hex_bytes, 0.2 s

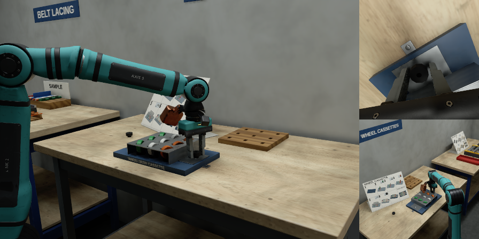R 42 376 1088, 0 100 0, -84 0 -55, 38. Camera 420, -1 23 97, 100 4 0

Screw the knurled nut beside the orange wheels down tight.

7FA8017F98047FE7F3A7D
